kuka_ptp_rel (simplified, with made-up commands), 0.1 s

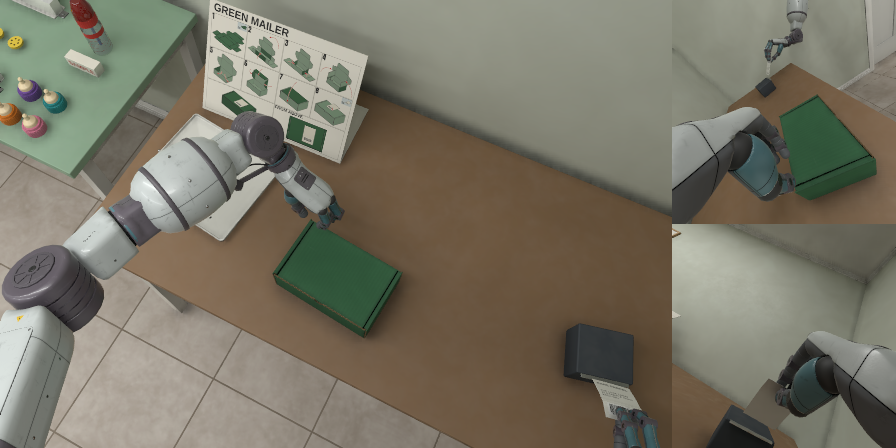R joints 68 81 -113 92 90 61 -6, 605 -581 173, 87 13 -47, 47 7 88, 0, tips 22 47 152, 30 64 154, 6 64 154. L joints 71 30 -65 61 101 -75 -75, 780 135 157, 0 -3 -100, 8 100 -3, 27, tips 22 -34 153, 30 -82 155, 5 -82 154. Torso joints 561. Base. Camera 339 -92 1260, 37 14 -92, 37 -93 0

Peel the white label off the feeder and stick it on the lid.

R: PTP_REL {A1 -0.26, A2 0.34, A3 0.50, A4 2.61, A5 1.71, A6 -0.09, A7 -3.02}
L: PTP_REL {A1 0.03, A2 -0.10, A3 0.00, A4 -0.22, A5 0.02, A6 -0.04, A7 -0.10}
